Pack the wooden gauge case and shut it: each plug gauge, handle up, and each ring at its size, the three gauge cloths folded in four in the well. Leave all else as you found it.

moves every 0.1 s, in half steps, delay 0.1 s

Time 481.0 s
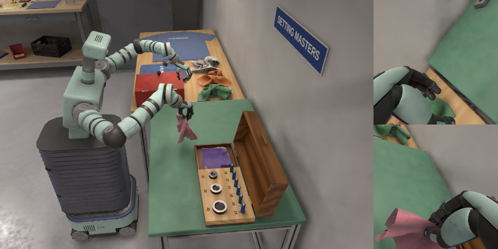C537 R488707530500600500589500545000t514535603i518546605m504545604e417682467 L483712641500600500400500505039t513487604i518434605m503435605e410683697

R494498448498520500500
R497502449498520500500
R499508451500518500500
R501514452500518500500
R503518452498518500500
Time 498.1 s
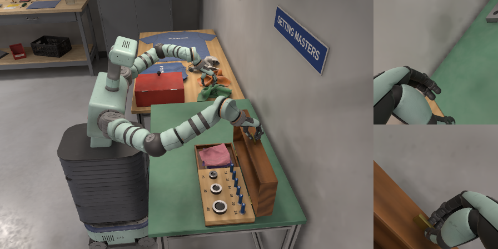C537 R554689476519598501598481509003t513534603i518549605m503551604e457682453 L519712623500600500400500505039t513487604i518434605m503435605e446683678

R460498497504500489500t500497501i500500501m500501501
R460498497503500487500t500500501i500498500
R460498497501500485500t500496501i500501500m500500501
R460500497501500485500
R467502497502498489500i500502500
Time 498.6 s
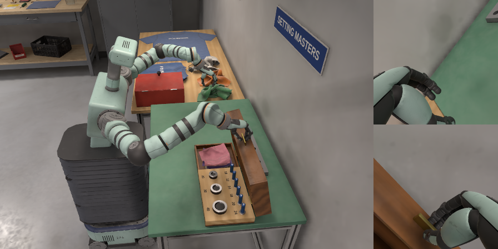C537 R544690475532595502594467509008t513530604i518550605m503552605e443681443 L519712622500600500400500505039t513487604i518434605m503435605e446683678

hold
hold
hold
R492498502499500496500
R486498501501500494500
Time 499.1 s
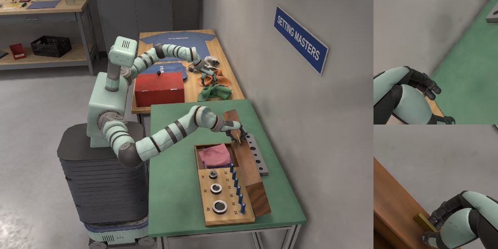C537 R542690475535593503593464509011t513528604i518552605m503551605e440681441 L519712622500600500400500505039t513487604i518434605m503435605e446683678

R479498499502500491500i500499500
R475500498502500489500
R471504498501500487500
R467506499501500487500
R465506498501500487500
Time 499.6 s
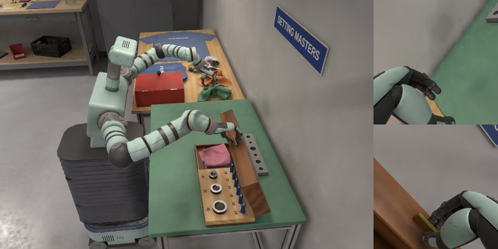C537 R536692474545589504589454509011t513528604i518551605m503552606e428677438 L519712622500600500400500505039t513487604i518434605m503435605e446683678

R467508499501500485500
R471508498501500487500
R475506499502500491500
R482504500501500494500
R486504501501498496500
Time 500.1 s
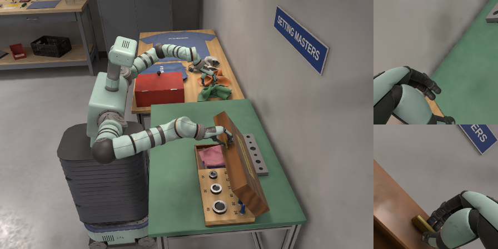C537 R529694473555583505583445508011t513527604i518551605m503551605e417671438 L519712622500600500400500505039t513487604i518434605m503435605e446683678

hold
hold
hold
hold
hold
R500496500
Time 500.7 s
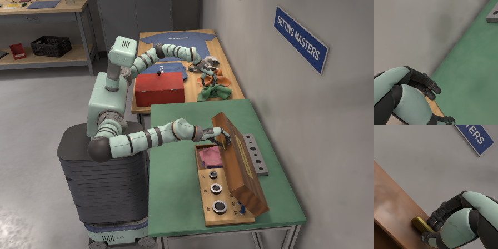C537 R528695473556583506582444508011t513527604i518551605m503551605e416671438 L519712622500600500400500505039t513487604i518434605m503435605e446683678

hold
Rt500501500
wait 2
R498496500500500498500t500495500i500506500m500505500
R498496500499500496500t500488500i500511500m500511500
R496496501501500496500t500481499i500516500m500513500
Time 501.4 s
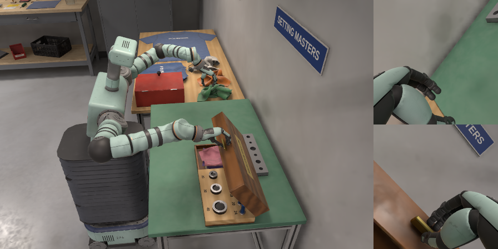C537 R528695473557582506582443508016t513525605i518553605m503553605e417671438 L519712622500600500400500505039t513487604i518434605m503435605e446683678

R494496501501500496500t500481499i500518500m500514500
R494498501499500494500t500481499i500519500m500516500
R494498501501500494500t500479499i500519500m500519500
R494498501501500496500i500511500m500517500
R492498500501502494500t500487497i500507499
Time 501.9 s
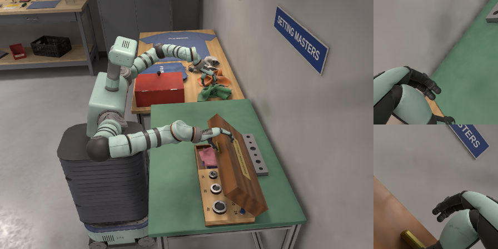C537 R528695473561579506579439508073t513494604i518582606m503578606e415670438 L519712622500600500400500505039t513487604i518434605m503435605e446683678

R490498500500502492500t500493497
R490500500501500494500t500497498
R490500500501498494500t501500499i500501500
R488500501501500494500t501504501
R486502501501500494500t499506502
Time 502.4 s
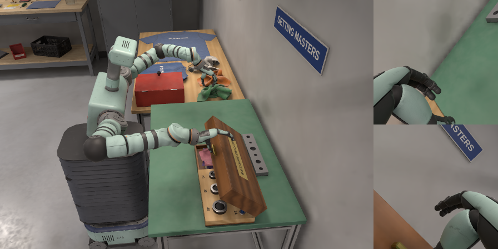C537 R526695473566575506575434507080t513485601i518586605m503585606e412670438 L519712622500600500400500505039t513487604i518434605m503435605e446683678

R486504501501500494500t500507502
R486506501501500494500t499508502
R485506499t500508502
R485506499499500496500t500507502
R485506499499500494500t503506501
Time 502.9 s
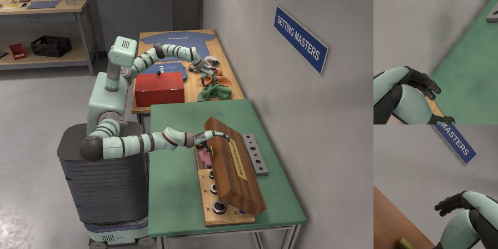C537 R523697473569572507572431507080t513493603i518586605m503585606e409670438 L519712622500600500400500505039t513487604i518434605m503435605e446683678

R485508499501500496500
R484510500501500496500t502502500
R484510500
R484508502500500498500
R486510501502500498500t500501500
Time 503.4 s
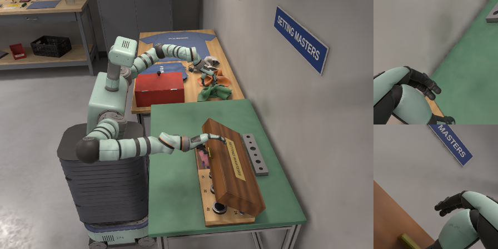C537 R519701472572569507569427507076t515497604i518586605m503585606e405671437 L519712622500600500400500505039t513487604i518434605m503435605e446683678

R486512501502500498500t499501500
R485512499500500498500
R485514499
R485516499500500498500
R485518499t499501500
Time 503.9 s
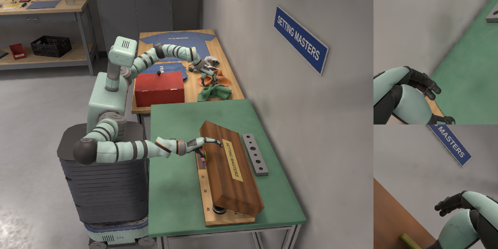C537 R515705472574567507567426506076t514497604i518586605m503585606e403673437 L519712622500600500400500505039t513487604i518434605m503435605e446683678

R485518499
R486518501
R488518501
R487518499
R488520501
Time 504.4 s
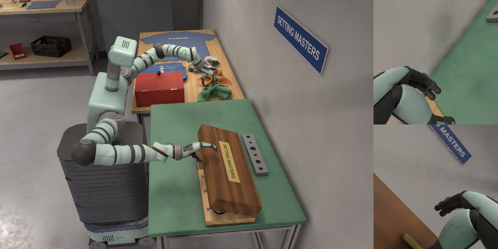C537 R512710472574567507567426506076t514497604i518586605m503585606e401674436 L519712622500600500400500505039t513487604i518434605m503435605e446683678

R488520501
R490518500
R490518500
R492518500
R492516500
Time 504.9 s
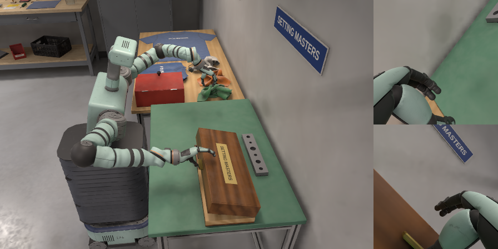C537 R509717471574567507566426506076t514497604i518586605m503585606e401675436 L519712622500600500400500505039t513487604i518434605m503435605e446683678

R494516501
R494514501
R494512501
R496512501
R496510501
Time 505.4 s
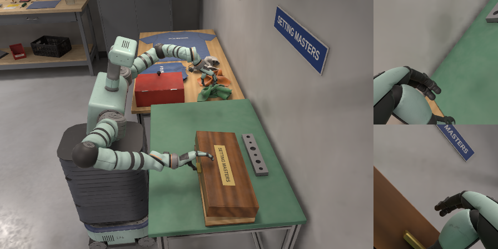C537 R508722471574567507567426506076t514497604i518586605m503585606e403675436 L519712622500600500400500505039t513487604i518434605m503435605e446683678

R496508501
R498506500
R498506500
R496504501
R498504500
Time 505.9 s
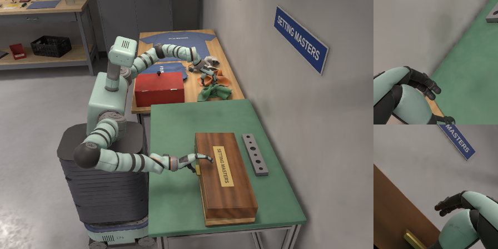C537 R507726471574567507567426506076t514497604i518586605m503585606e404676436 L519712622500600500400500505039t513487604i518434605m503435605e446683678

R498504500
R498502500
R498504502t500501500
R498504500
R498504500
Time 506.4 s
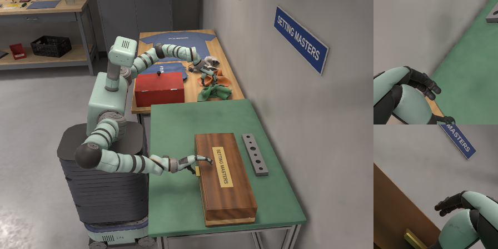C537 R507728471574567507567426506076t514497604i518586605m503585606e405676435 L519712622500600500400500505039t513487604i518434605m503435605e446683678

R498502502
R498502502
R498504500
R498502500
R498502502
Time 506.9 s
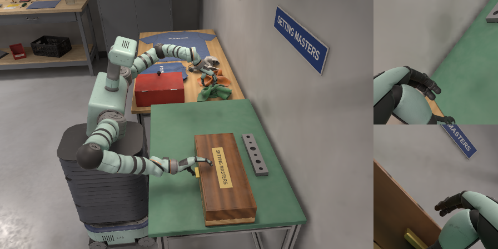C537 R507730471574567507567426506076t514497604i518586605m503585606e406676435 L519712622500600500400500505039t513487604i518434605m503435605e446683678

R497502503
R496502501t499497501
Rt499496501
hold
Rt499498500
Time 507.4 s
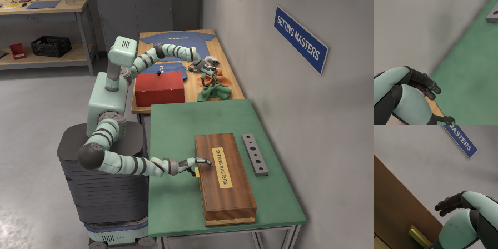C537 R507731471574567507567426506079t513494605i518586605m503585606e407676435 L519712622500600500400500505039t513487604i518434605m503435605e446683678

hold
Rt500497499i500502499m500503499 Lt500503500i500498500m500497500
R494496499t500496499i500503499m500504500 L498494500t500508500i500492500m500492500
R487496499i500503499 L498492500t500514500i500487500m500486500
R482496500t500498499m500502500 L496492501t500516500i500483500m500483500
R478496501 L496490501t500516499i500484499m500483500
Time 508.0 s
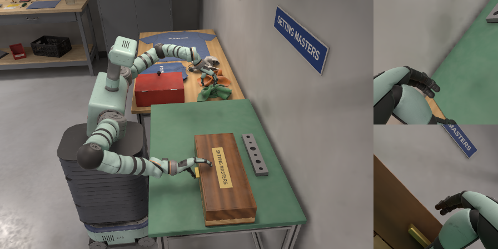C537 R505731471574567507567426506080t513489603i518588604m503589605e405676435 L519711622500600500400500505058t513496605i518425605m503425605e446683678

R477494499 L497488503t500512499
R479490499 L498486502i500495499
R485482499500500502500 L498486500
R492476500499500504500 L498488500
R494472501499500504500 L498488500
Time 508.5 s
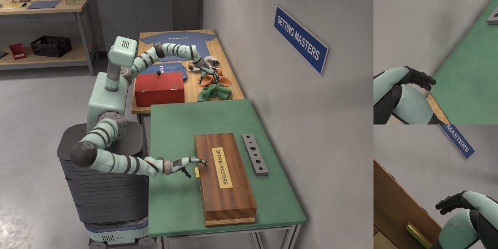C537 R501729470573567507567426506080t513489603i518589604m503590605e400675436 L519709622500600500400500505080t512510603i518411604m503411605e446682677

R494470501501500504500 L496486501
R494472499 L496488501
R494476501498500502500 L498490502
R496480501 L498490500
R496484501 L498492500
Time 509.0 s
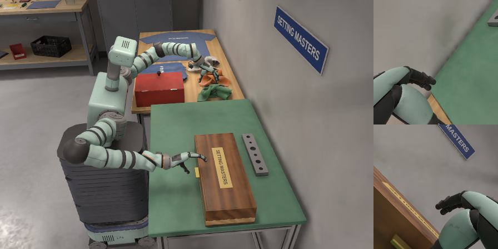C537 R500722471571571506570429507080t513489603i518589604m503590605e394672438 L519706622500600500400500505080t512510603i518411604m503411605e446680677

R496490501500500500500
hold
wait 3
R498496500 L497496503
L497496505
hold
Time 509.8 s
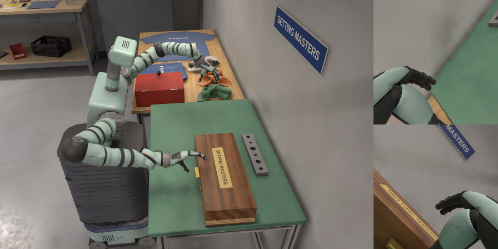C537 R499721470570571506570429507080t513489603i518589604m503590605e393672438 L519705623500600500400500505080t512510603i518411604m503411605e446680677

hold
hold
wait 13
B493500500
B480500500
B465500500
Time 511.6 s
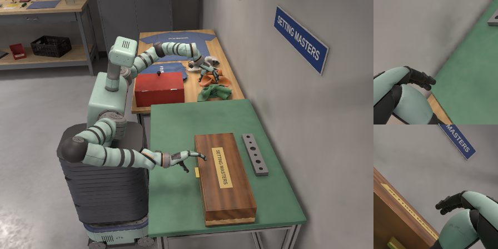C537 R497722470570571506571430507080t513489603i518589604m503590605e388672438 L517707623500600500400500505080t512510603i518411604m503411605e442680677

B454500500
B449500500
B451500500
B459500500
B471500500
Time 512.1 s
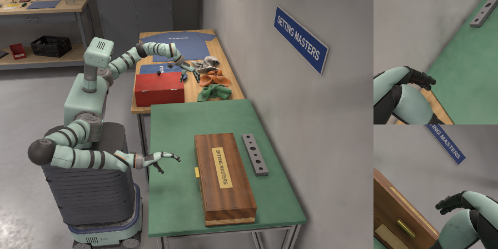C537 R470720467571570506570429507080t513489603i518589604m503590605e367672436 L490704620501600500400501505080t512510603i518411604m503411605e421680675

B487500500
hold
hold
hold
hold
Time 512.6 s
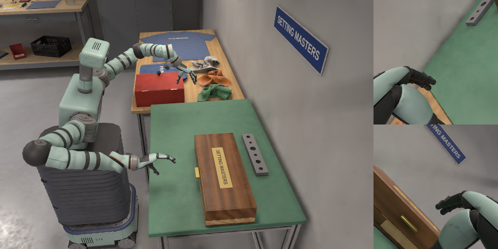C537 R468721467570571506571430507080t513489603i518589604m503590605e361672435 L488706619500600500400500505080t512510603i518411604m503411605e413680673

R490492500
hold
hold
hold
hold
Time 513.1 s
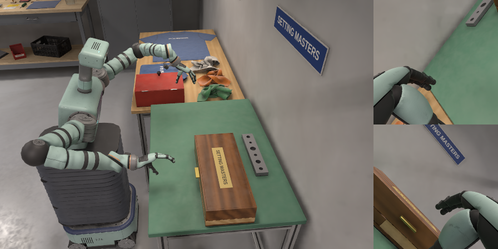C537 R467721467570571506570429507080t513489603i518589604m503590605e361672435 L487705619500600500400500505080t512510603i518411604m503411605e413680674

hold
hold
hold
hold
hold
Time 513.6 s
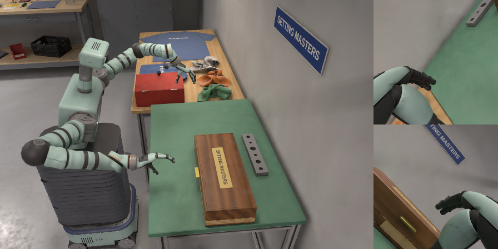C537 R467721467570571506570429507080t513489603i518589604m503590605e360672435 L486705619500600500400500505080t512510603i518411604m503411605e413680674

hold
hold
hold
hold
hold
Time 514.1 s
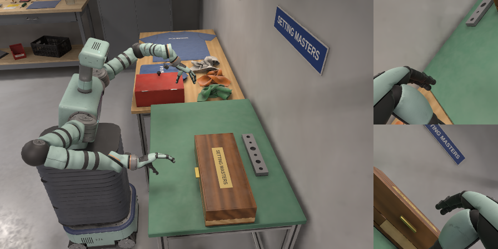C537 R467721467570571506570429507080t513489603i518589604m503590605e360672435 L486705619500600500400500505080t512510603i518411604m503411605e413680674

hold
hold
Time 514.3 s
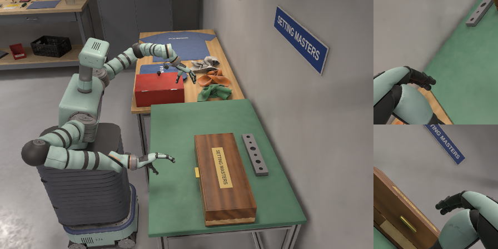C537 R467721467570571506570429507080t513489603i518589604m503590605e360672435 L486705619500600500400500505080t512510603i518411604m503411605e413680674

hold
hold
hold
hold
hold
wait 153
done
